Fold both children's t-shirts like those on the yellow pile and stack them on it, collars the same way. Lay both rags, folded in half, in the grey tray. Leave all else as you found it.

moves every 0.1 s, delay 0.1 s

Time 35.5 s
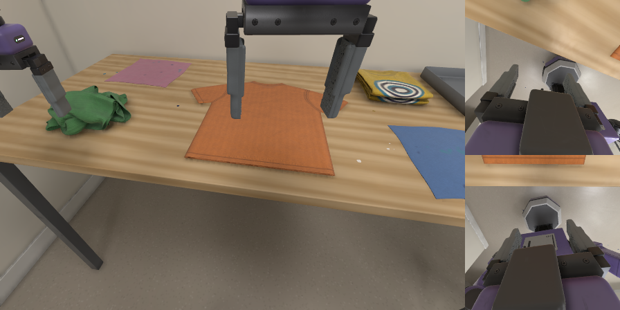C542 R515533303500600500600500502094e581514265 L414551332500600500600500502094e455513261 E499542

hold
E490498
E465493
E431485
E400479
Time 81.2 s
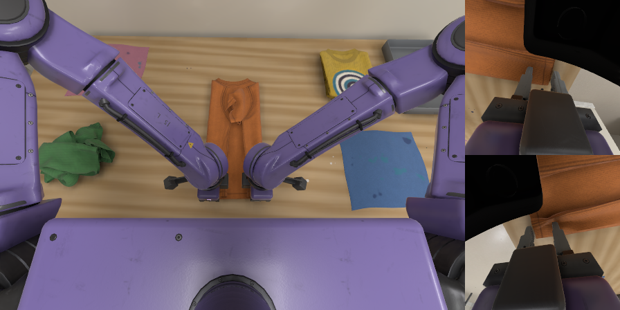C568 R519659284500600500501500600040e584557308 L487659284500600500499500400040e436542307 E500568

R500509500 L500508500
R500506500 L500506500
R500504500 L500504500
hold
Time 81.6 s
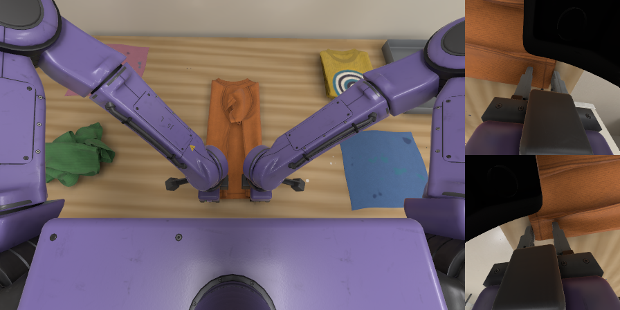C568 R519661285500600500501500600040e584559309 L487661284500600500499500400040e437544308 E500568

L500502500
hold
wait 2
R500502500499500500495 L500502500500500500495
hold
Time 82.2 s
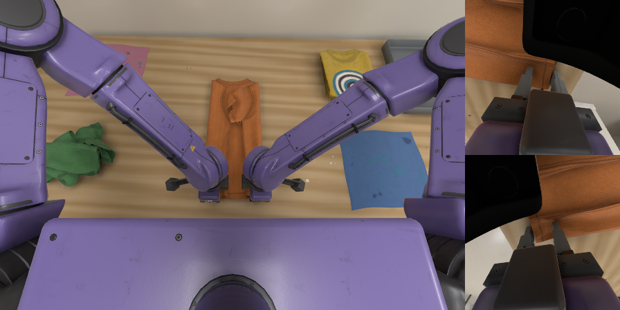C568 R519661285500600501501499600040e583559309 L487662285500600500499500400039e437544308 E500568

R500502499499500500495 L500502500500500500495
hold
R501502499499500500495 L499502499499500500495
hold
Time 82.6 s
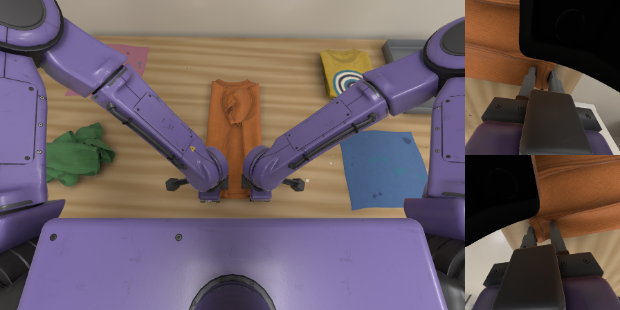C568 R519661285500600501501499600026e583559309 L488662285500600501499501400025e437544308 E500568

R501503499499500500495 L499502499499500500495
hold
R500502499499500500495 L500502499500500500495
hold
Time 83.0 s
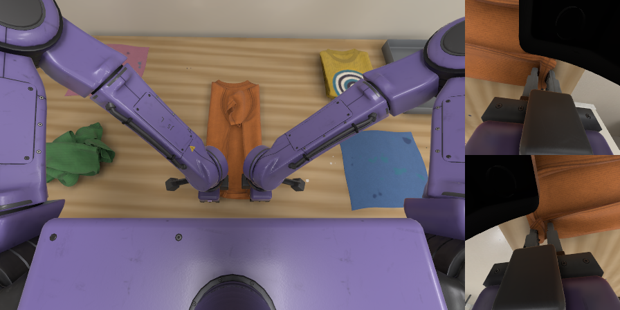C568 R519661285500600501501499600017e583559309 L487662285500600500499500400016e437544308 E500568

R500502499499500500495 L500502500500500500495
hold
R500503499499500500496 L499502500499500500496
hold
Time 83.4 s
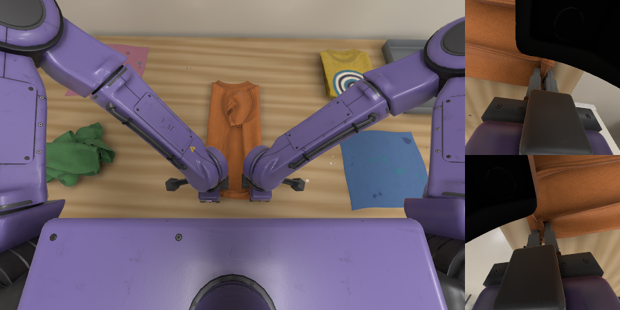C568 R519661285500600500501500600009e583559309 L488661285500600501499501400009e437543308 E500568

R500503499500500500497 L499502499499500500497
hold
R501503500
hold
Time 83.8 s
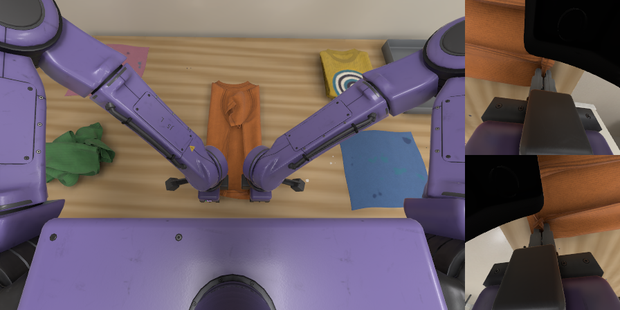C568 R519661285500600501501499600007e583559309 L487661285500600500499500400007e437544308 E500568

R501502500499500500497
hold
hold
hold
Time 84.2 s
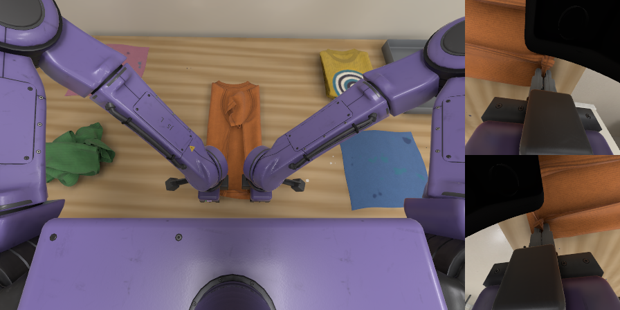C568 R519661285500600500501500600006e584559309 L488661285500600500498500400007e437543308 E500568

hold
R500503500500500500504
hold
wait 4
R501496501 L500495500
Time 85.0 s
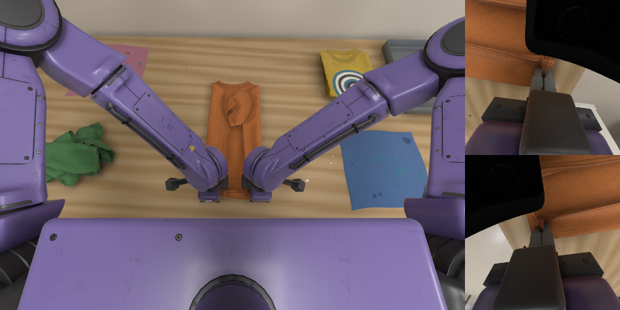C568 R519661285500600501501499600006e583559309 L487661285500600500498500400007e437544308 E500568

R501489502 L500489502
R500483504 L500482504
R500479506e508485495 L500478506
R500477508e510485494 L500477508e486485492
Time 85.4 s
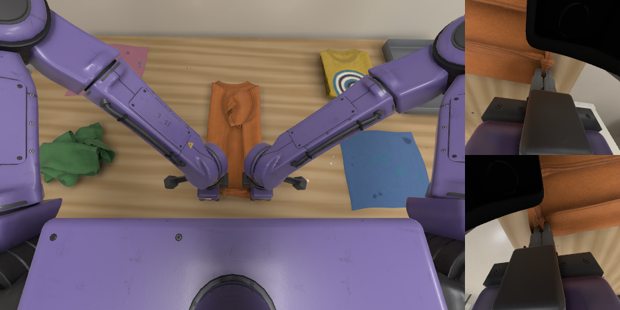C568 R519658285500600500501500600006e584556308 L487658285500600500499500400006e436541306 E500568

R500476509 L500477510e484486492
R500476511 L500477512e483487491
R500476512 L500476512e484486491
R500474514 L500474514e483486490
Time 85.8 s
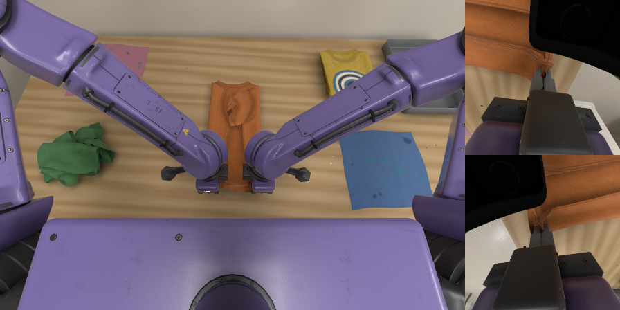C568 R519649289500600500501500600006e588550305 L487649289500600500499500400006e430535303 E500568

R500473517 L501472517e482487489
R500471521 L501470521e480488489
R501469525 L500469525e480489488
R500468529 L500469529e480492489
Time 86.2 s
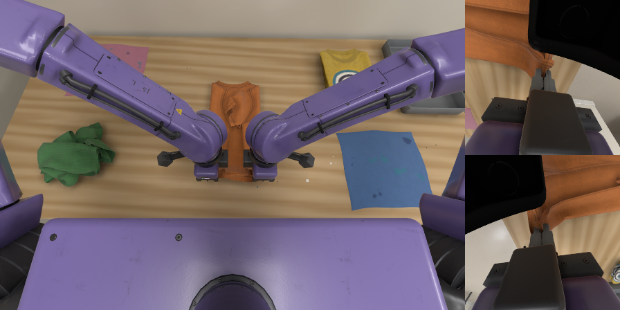C568 R519640295500600500501500600006e592545302 L488640295500600500499500400006e423531299 E500568

R501470531 L500470531e482494491
R500472533 L501473533e485497493
R501476535 L501476535e489499496
R501480538 L501480538e492502498
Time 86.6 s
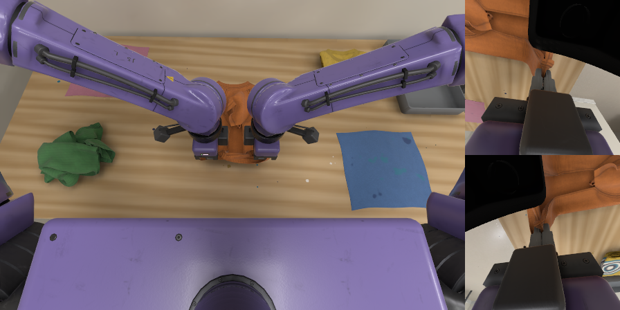C568 R519632304500600500501500600006e595542299 L488632304500600500499500400006e419530297 E500568

R501483540 L500483540e495504501
R500486543 L500486543e498506503
R500487546 L500487546e501507505
R500491548 L501490548e504509507
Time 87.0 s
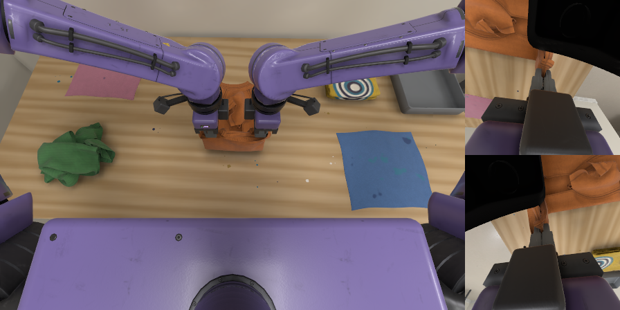C568 R519626319500600500501500600006e595542299 L488626319500600500499500400006e417531297 E500568

R501493549500500500500 L501493549e506511509
R501499549499501500500 L501499549500500500500e509514511
R501504549498501500500 L500504549499500500500e510518513
R501511549498500500500 L500511549498500500500e514523516
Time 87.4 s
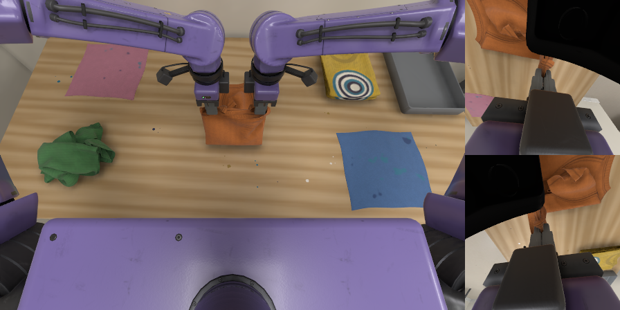C568 R519625335500600499502501600006e592545302 L488625335500600499499499400006e420535301 E500568

R501515549498500500500 L500515549497500500500e517526517
R501519547498500500500 L500520547497500500500e519528517
R501522544497500500500 L501522544497500500500e521530516
R501524540497500500500 L501524540497500500500
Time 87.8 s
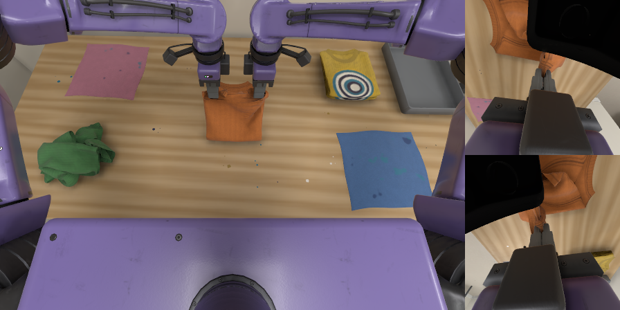C568 R520630350500600495501505600006e586551306 L488630350500600495499495400006e425544306 E500568

R501526538496500500500 L501526537497500500500
R501528535496500500500 L500528535496500500500
R500530533496500500500 L500530533496500500500
R500531528496500500500 L501531529496500500500
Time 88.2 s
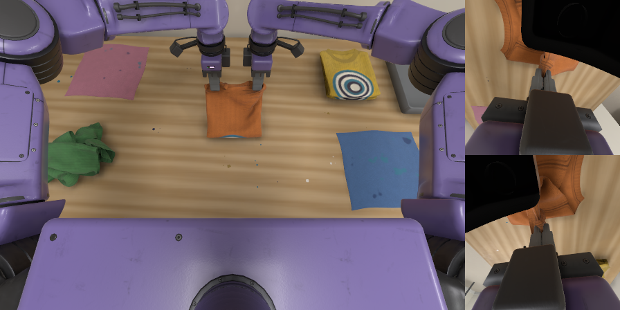C568 R520639362500599490501510599006e577560310 L488638362500599490498490401006e434555310 E500568

R500530524496500500500 L501530524496500500500
R500527518496500500500 L501527518496500500500
R501525514497500500500 L500524513
R500522510498500500500 L500522510498500500500
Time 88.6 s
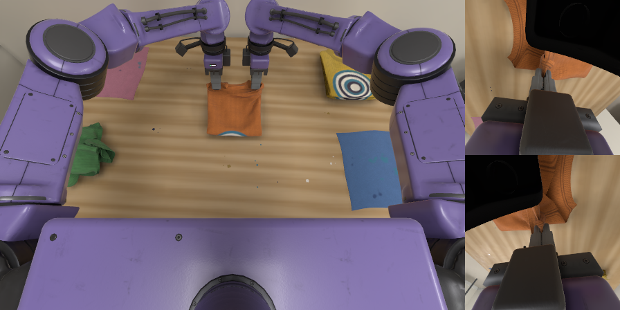C568 R520648368500599485501515599006e567569312 L488648368500599485498485401006e442566312 E500568

R500521508498500500500 L500520508
R500519507 L501519507498500500500
R500517505498500500500 L500517505
R500511503 L500512503
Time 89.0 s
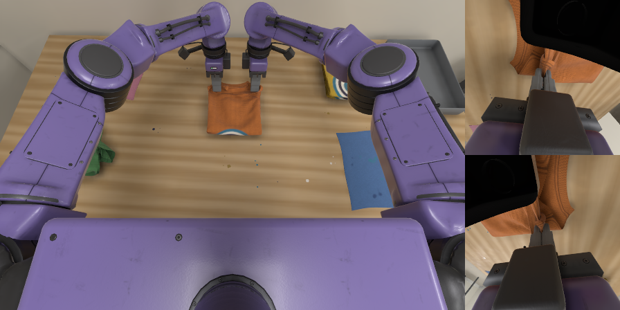C568 R520654371500599483501517599006e561575312 L488654371500599483499483401006e449574311 E500568

R500506501 L500506501
hold
hold
hold
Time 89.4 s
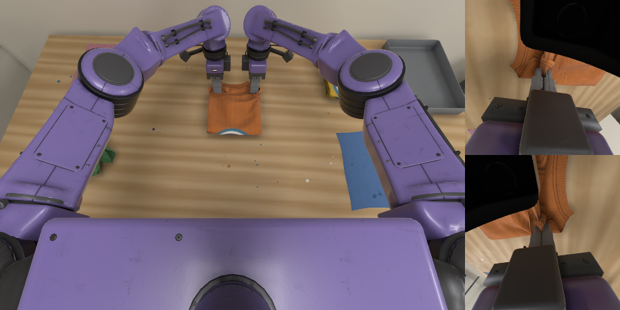C568 R520656371500598482501518598006e560576312 L488655371500599483499483401006e450575311 E500568

R500497502502500500500 L500497503502500500500
R500494505504500500500 L500494505504500500500
R500492507506500500500e510493501 L500492507505500500500
R500494507506500500500e508495501 L500494507506500500500
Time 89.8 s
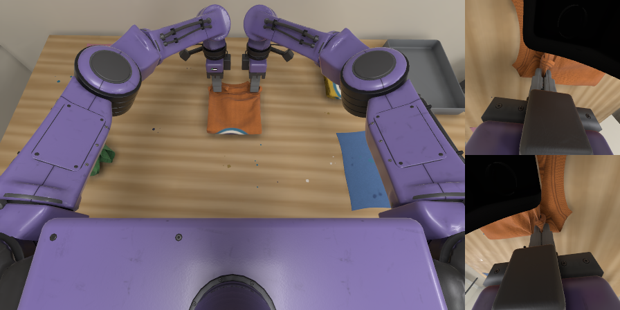C568 R520655372500599485501515599006e560575311 L488654372500599485499485401006e449574311 E500568

R500497507506500500500e507497501 L500498507505500500500
R501501508505500500500 L500501507505500500500
R501506508505500500500 L500506507505500500500
R500508507505500500500 L500508507505500500500
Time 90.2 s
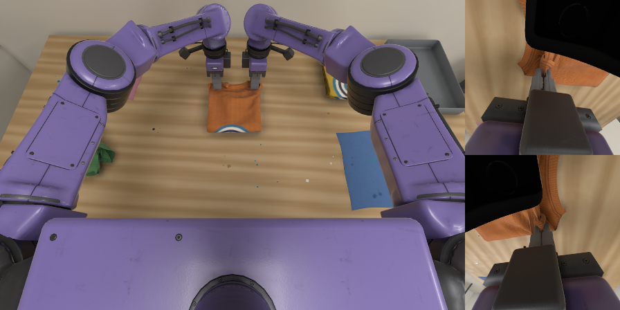C568 R520654375500600492501508600006e563574312 L488654375500600492499492400006e447572311 E500568

R500507504 L500508505
R500504502
R500502501
hold
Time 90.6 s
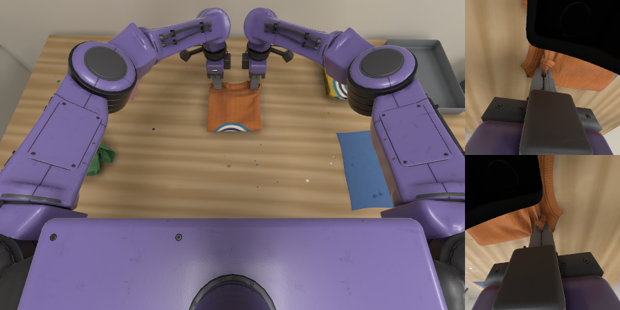C568 R520656376500600495501505600006e563575312 L488656376500600495499495400006e448573311 E500568

hold
hold
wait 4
R500500500500500500521 L500500500500500500519
hold
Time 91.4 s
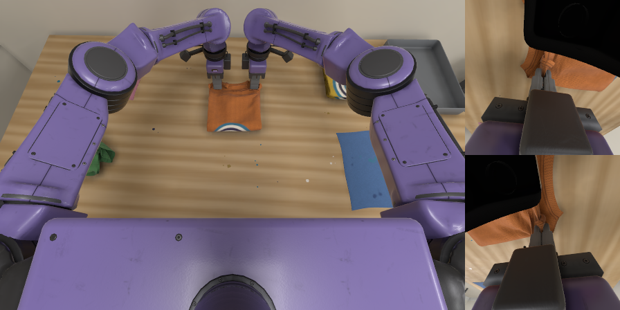C568 R520656376500600495501505600007e563575312 L488656376500600495499495400006e448573311 E500568

hold
hold
hold
R500501503503500500500 L500500504503500500500
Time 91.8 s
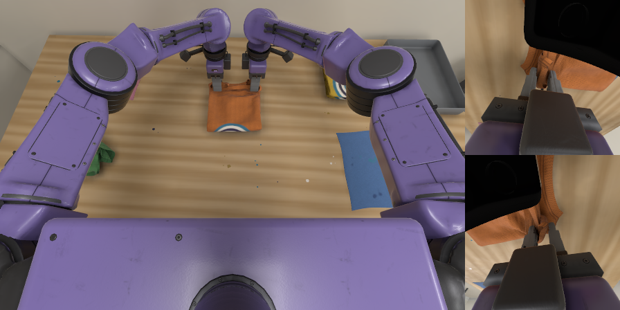C568 R520656376500600495501505600027e563575312 L488656376500600495499495400025e448573311 E500568

R500502510507500500500 L500502510507500500500
R500503515511500500500 L500503516511500500500
R500502519513500500500 L500503518513500500500e493498501
R500501521514500500497 L501501521514500500500e494498500
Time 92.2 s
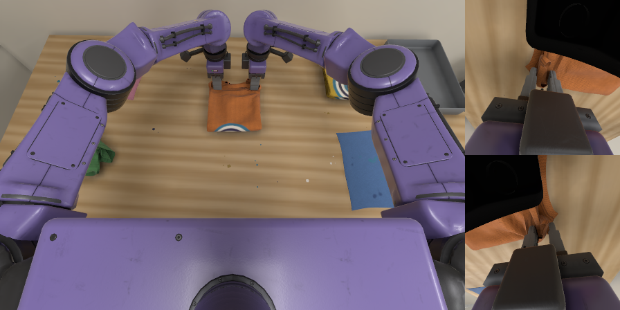C568 R520657380500600504501496600027e564574312 L488657380500600504499504400025e447572311 E500568

R500499523514500500509 L500499523514500499500e496497501
R500498523514500500500 L500498523514500499500e498493500
R501496521514500500500 L500496521514500499500e497491501
R501492515511500500500 L500492515511500500500e496488501
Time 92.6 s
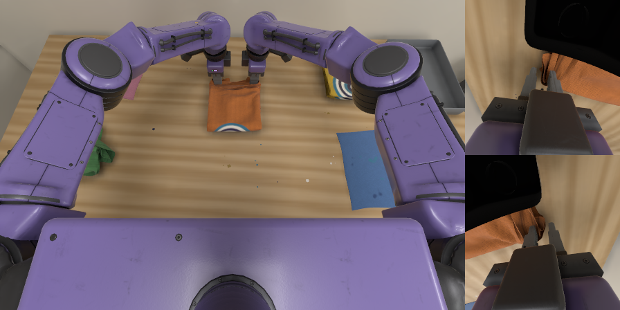C568 R520656387500598519501481598026e564573312 L489656387500598519499519402025e446570311 E500568

R501487507 L500487507e494489501
R501480501502500500500 L499481502
R501474497 L498475498500500500500
R501470495498500500500e510485500 L496471497498500500500
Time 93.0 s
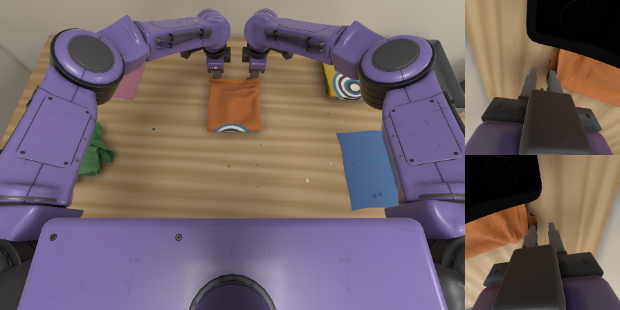C568 R520651389500597525501475597026e567569312 L488652389500597525499525403025e444566312 E500568

R502470494 L495469496
R502474492496500500500 L492471491496500500500
R502478489495500500500 L486473485494500500500
R501481484493500500500 L477474475491500500500
